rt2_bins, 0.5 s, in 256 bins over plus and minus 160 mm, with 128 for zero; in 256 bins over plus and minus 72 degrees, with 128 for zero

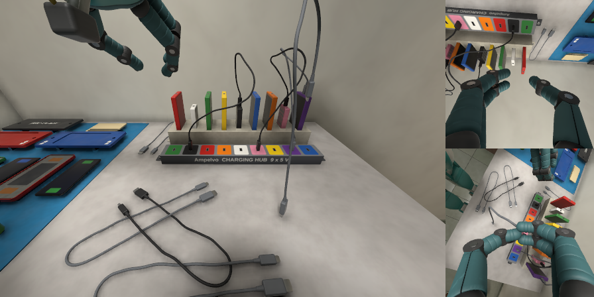R 443 -92 322, 1 48 -88, 86 44 25, 0, tips 0 -6 130, 12 3 131, -12 4 131. L 474 114 244, 71 0 -70, -1 100 0, 31, tips 0 24 145, 12 -23 147, -12 -24 147. Base. Head 0 33. Camera 197 0 260, 84 0 -54, 0 -100 0

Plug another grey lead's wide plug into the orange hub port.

0 147 188 158 132 87 186 255 128 128 128 128 128 128 128 128 128 128 128 128 128 128 128 192 128 128 128 128 128 128 128 128 128 128 128 128 128 128
